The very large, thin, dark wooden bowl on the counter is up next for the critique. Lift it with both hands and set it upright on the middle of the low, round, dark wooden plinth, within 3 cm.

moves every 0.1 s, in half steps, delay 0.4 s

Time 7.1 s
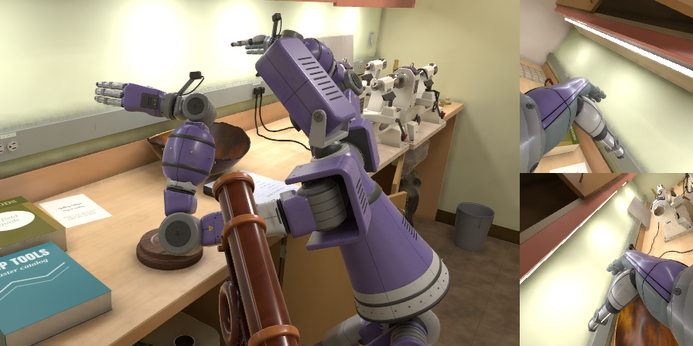C520 R487545666407517533535506594096t515488623i521606624m504606625r487607622e575573662 L419567559437513576577524560096t515512623i521394624m504394625r487393622e466633500

hold
E508498
E527493
E556486
E588479
E616472
E639467
E653463
E658462
E653463
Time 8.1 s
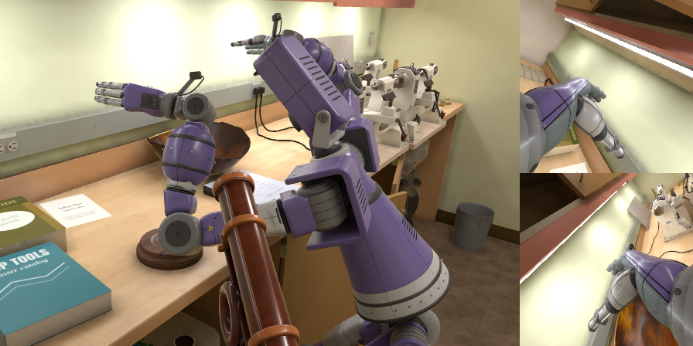C520 R487545666407517533535506594096t515488623i521606624m504606625r487607622e575573662 L419567559437513576577524560096t515512623i521394624m504394625r487393622e466633500

E640466
E619471
E589478
E555487
hold
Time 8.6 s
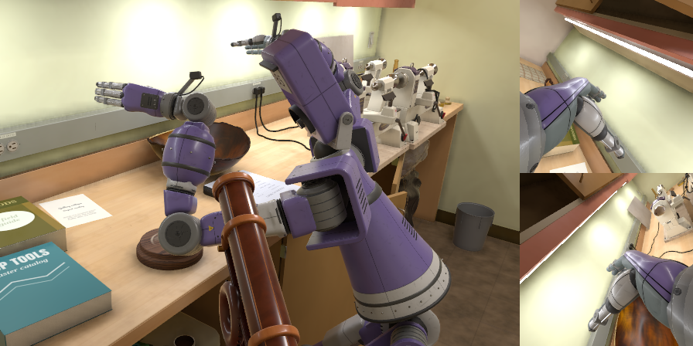C520 R487545666407517533535506594096t515488623i521606624m504606625r487607622e575573662 L419567559437513576577524560096t515512623i521394624m504394625r487393622e466633500

hold
hold
hold
hold
hold
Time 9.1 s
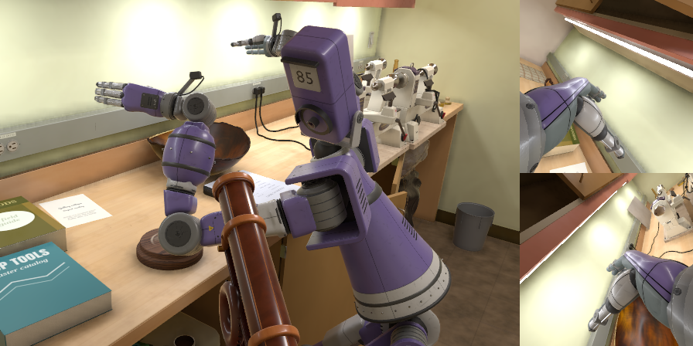C520 R487545666407517533535506594096t515488623i521606624m504606625r487607622e575573662 L419567559437513576577524560096t515512623i521394624m504394625r487393622e466633500

hold
E489501
E467505
E437510
E405515
E377518
E356521
E345523
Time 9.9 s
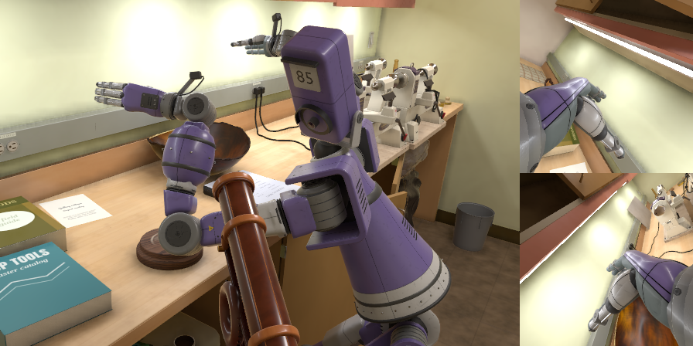C520 R487545666407517533535506594096t515488623i521606624m504606625r487607622e575573662 L419567559437513576577524560096t515512623i521394624m504394625r487393622e466633500

E342524
E348523
E366521
E391517
E421512
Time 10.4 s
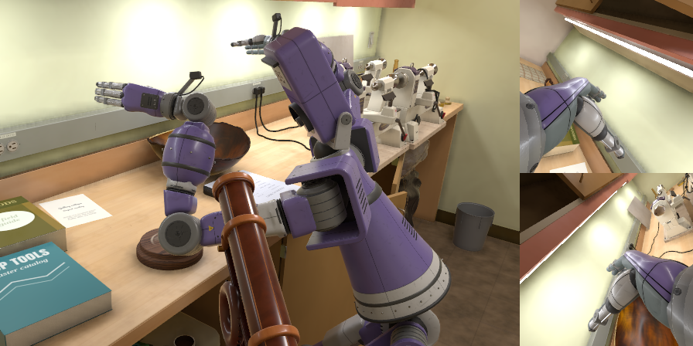C520 R487545666407517533535506594096t515488623i521606624m504606625r487607622e575573662 L419567559437513576577524560096t515512623i521394624m504394625r487393622e466633500

E455507
hold
hold
hold
hold
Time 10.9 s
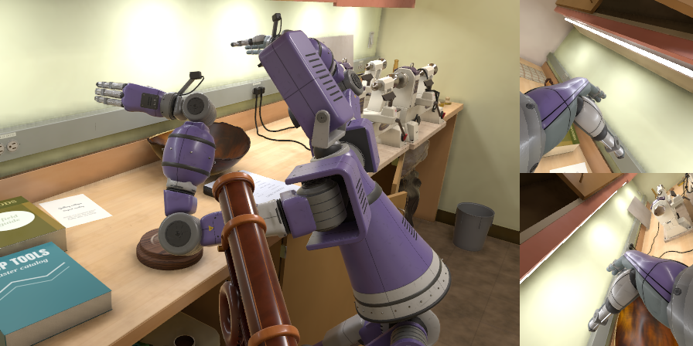C520 R487545666407517533535506594096t515488623i521606624m504606625r487607622e575573662 L419567559437513576577524560096t515512623i521394624m504394625r487393622e466633500

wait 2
R490504504498502501500t500503501i500497501m500497500r500497500 L500496507494504499500t500497501i500503501m500503500r500503500
R481510507496504500500t500508501i500492501m500491500r500491500 L500490514491510496500t500492501i500508501m500509500r500509500
R471516514496506500500t500512501i500489501m500488500r500488500 L500486519484516493500t500488501i500511501m500512500r500512500
R464518518494508502500t500512500i500488500m500488500r500488500 L500482523481520493500t500488500i500512500m500512500r500512500
R459522521491508501500t500511500i500489500m500488500r500488500 L502480529479522492500t500489500i500511500m500512500r500512500
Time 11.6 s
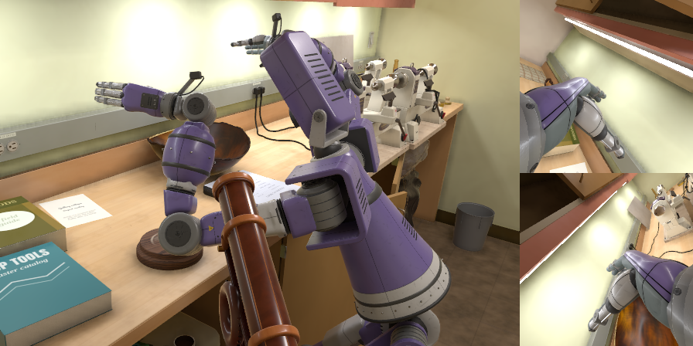C520 R487545666407517533535506593096t515488623i521606624m504606625r487607622e574573662 L419567559437514577577524559096t515512623i521394624m504394625r487393622e466632500

R457526525491508501500t500512500i500489500m500488500r500488500 L501480532476526492500t500488500i500511500m500512500r500512500
R457528529489508502500t500503500i500495500m500493500r500494500 L501480532474528493500t500497500i500501500m500503500r500506500
R458528531489508502500t500511500i500496500m500498500r500496500 L501480532475528494500t500488500i500505500m500502500r500504500
R462530533488506500500t500501500m500498500 L501482532475528494500t500499500i500502500m500502500r500502500
R463530535487504499500t500504500i500495500m500496500r500496500 L501486532476530496500t500496500i500504500m500505500r500504500
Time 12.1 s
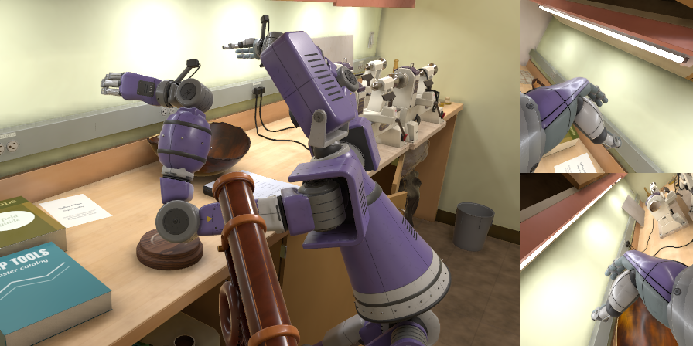C520 R478550671409519538541513590068t515505624i521588626m504588625r488588622e568571661 L420563566452531582587527541068t515495624i521412626m504412625r488412622e463622502

R468530539487504499500t500508499i500494499 L501488532476530499500i500504500m500505500
R471528540489504497500t501523496i500487498m500493498 L499490532477530500500t501486498i500507499m500503499
R476528541488502496500t500502500i500498500m500498500 L499494532479530501500t500499500i500502500m500502500
R480530543485500495500t500492501i500504501m500501501 L500498533479532501500
R486530545486498492500 L501500532479532504500
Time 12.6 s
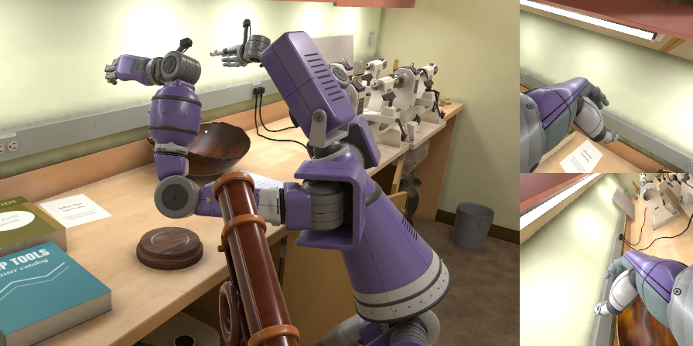C520 R467558680412523541546522586053t515513624i521580626m504581625r488581622e561571661 L421560575477552582596528508054t515487625i521418626m504418625r488419622e462609506

R491528546486496492500m500501500 L502502534481532507500
R495528545486496492500 L501506535482532509500
R500526545486496490500 L501510535485530510500
R503526543488494489500 L501514535486530511500
R508526542488494489500 L501516535485532514500
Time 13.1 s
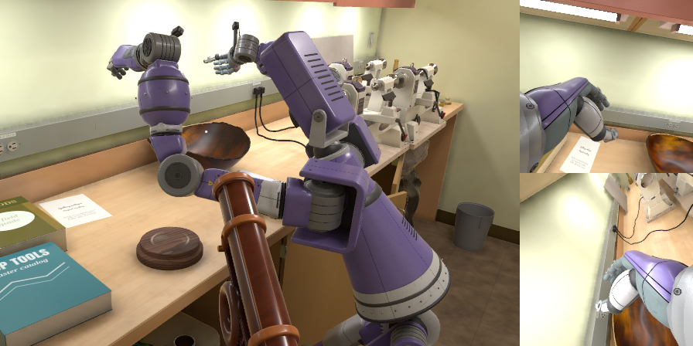C520 R461566692414533538548531582049t515515624i521579626m504579626r488580622e558573662 L422559583500569573592528474049t515485624i521421626m504421625r488420622e464599511

R512526542488494489500 L502520537486532516500
R515526543488492489500 L505524537488532519500
R514524541490492488500 L505528537488532519500
R515524538490492488500 L505528537491530520500
R519526538490490488500 L506530536492528521500
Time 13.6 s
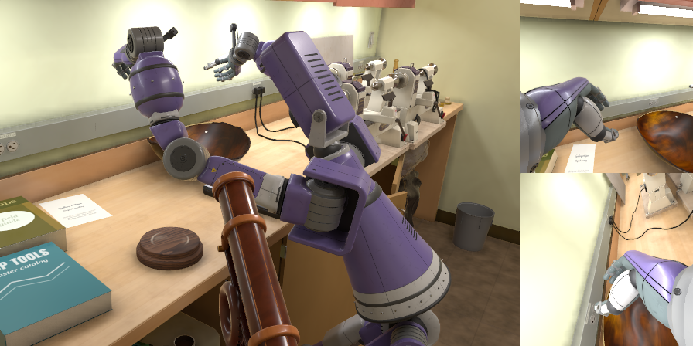C520 R462574703416545529547536580050t515514624i521579626m504579625r488580622e558576663 L423563593512579560576531443049t515485625i521421626m504421625r488420622e466592519

R522526538491490486500 L509536537492528524500
R522526538491490486500 L510540539493528526500
R521526537491490486500 L511542540493528526500
R521528534491488486500 L514544541494526528500
R523528533491488486500e496504500 L516548540496524528500e498522508
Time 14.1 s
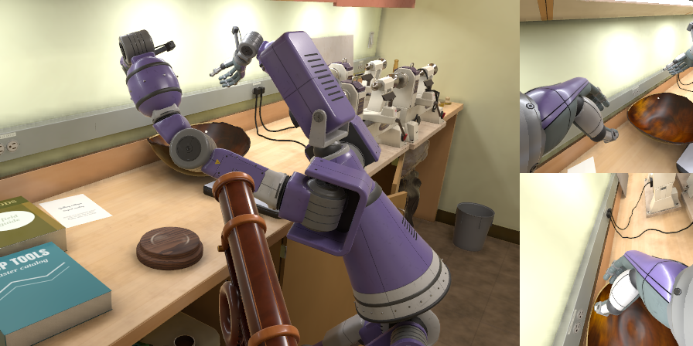C520 R467582714420557517545539581050t515514624i521579626m504579625r488580622e558578664 L424571602512587548550537422049t515485625i521421626m504421625r488420622e469591526

R525530532493488488500e492514505 L517550542496524528500e496528505
R525532532494488487500 L519552542496522531500e497532507
R525534532493488485500 L522554546497520533500e497536502
R524532527491488486500 L523556547498518534500e496538505
R524536523493488488500 L522556546500516533500e497538502
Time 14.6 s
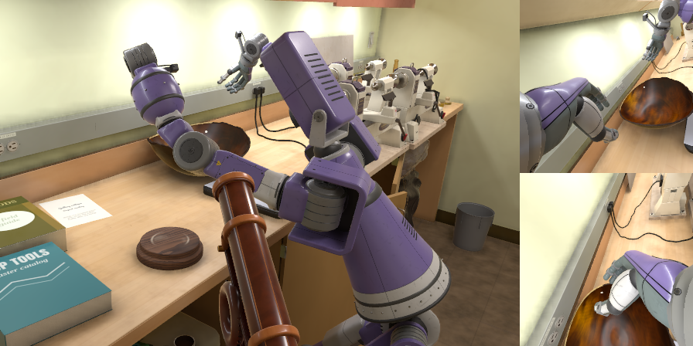C520 R473589723427568503541540582050t515514624i521579626m504579625r488580622e556580665 L427583613499591542518541411049t515485625i521421626m504421625r488420622e469597530

R524540523495486489500 L521560548500514533500e498536504
R521542522495486489500 L522560550498512534500e500532504
R520546516495486489500 L521564553498510534500e501526502
R515542509496488490500 L516558549499508532500e502518506
R511536507497490492500 L512548542498506527500e503508505
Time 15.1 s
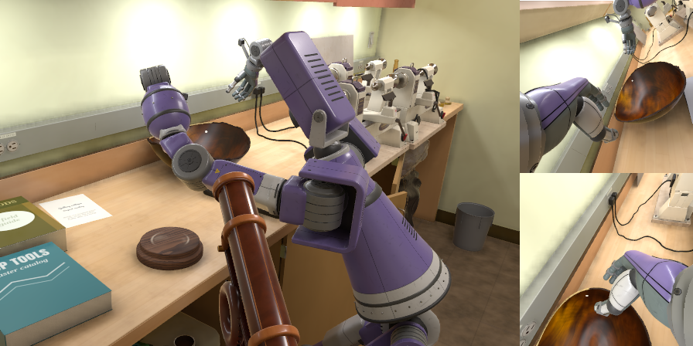C520 R480599730436576490536542584050t515514624i521579626m504579625r488580622e552582665 L432599626478588541490540409049t515485625i521421626m504421625r488420622e468607531

R509532504498490494500 L511540536498504523500e502496503
R506526501498492497500 L508530528499502517500e501492502
R503516501 L505518516500502507500
hold
hold
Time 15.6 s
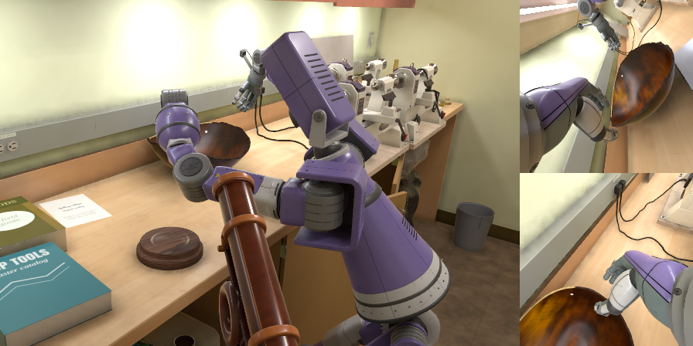C520 R485611733445581480529542586050t515514624i521579626m504579625r488580622e551586666 L436614639456579542472532410049t515485625i521421626m504421625r488420622e469610533

L499500498500500500500
L500500500
hold
R497510499498498501500t500506500i500495500m500495500r500495500 L495508503t500495500i500505500m500505500r500505500
R491528501495496503500 L486522509e502496506
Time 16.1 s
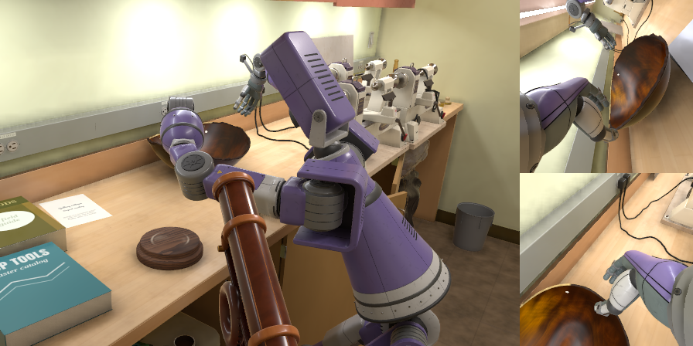C520 R486614733446581478527542587050t515514624i521579626m504579625r488580622e551587666 L437617642452577542469530410049t515485625i521421626m504421625r488420622e469610533

R485548502492496503500i500494500m500495500r500495500 L478538518i500506500m500505500r500505500e505490511
R480562498489494505500t500504500i500494500m500495500r500495500 L472550527t500496500i500506500m500505500r500505500e510492524
R480566494488494507500t500504500i500494500m500495500r500495500 L474554530t500496500i500506500m500505500r500505500e516500533
R482562490488494507500t500504500i500494500m500495500r500495500 L481554533t500496500i500506500m500505500r500505500e522506538
R485552488492496505500t500504500i500494500m500495500r500495500 L488544529t500495500i500506500m500505500r500505500e521500537
R488538489497498502500t500504500i500494500m500495500r500495500 L491534522t500495500i500506500m500505500r500505500e519498533
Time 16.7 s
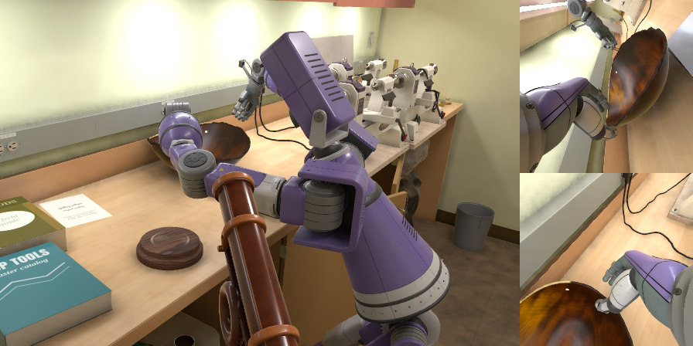C520 R483623732445578471523547585037t515520624i521572626m504573625r488574622e549591667 L433624645453577542469530410037t515480625i521428626m504427625r488426622e470609536

R494526490t500505500i500494500m500495500r500495500 L494520513t500495500i500506500m500505500r500505500
Rt500505500i500494500m500495500r500495500 L499508506t500495500i500506500m500505500r500505500
Rt500505500i500494500m500495500r500495500 Lt500495500i500506500m500505500r500505500
Rt499505500i500494500m500495500r500495500 Lt500495500i500507500m500505500r500505500
Rt499505500i500493500m500495500r500495500 Lt500495500i500507500m500505500r500505500
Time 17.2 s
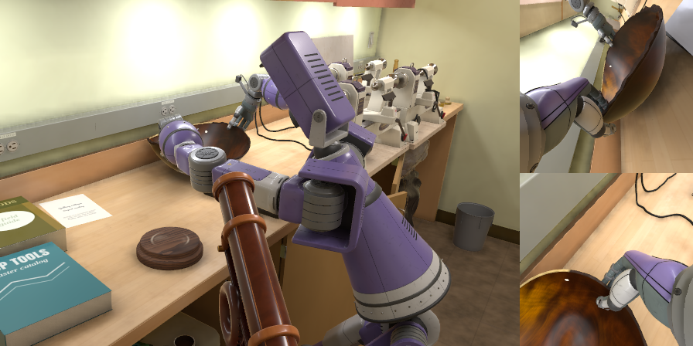C520 R479635730443574465519553582022t515527625i521562626m504565625r488565622e551597668 L429635652452577542469530410021t515473625i521437626m504436625r488434622e475610545

Rt500505500i500498499m500495500r500494500 Lt499495500i500507500m500505500r500505500
Rt500506500m500495500r500494500 Lt499494500m500505500r500505500
Rt500506500m500495500r500494500 L500500500t500499500m500505500r500505500
Rt500502500i500499500m500497500r500495500 Lt501494498i500505498m500501499r500503499
Rt501511495i499491497m500498498r500496500 Lt503478491i499512495m500504497r500504498
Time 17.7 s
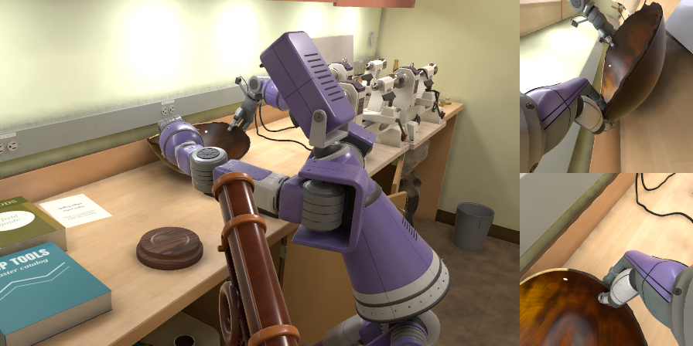C520 R479635730443574465519553582007t515534625i521555626m504557625r488557622e551597668 L429635652452577542469530410006t515466625i521447626m504443626r488442622e475610545

Rt503525488i499483493m500494496 Lt504465483i498518492m500507495r501505498
R500500500t505537479i498477488m501491494 Lt505460479i497520490m501509495r501505498
Rt504535481
Ri497477489 Lt506461479r501505498
Rm500492496
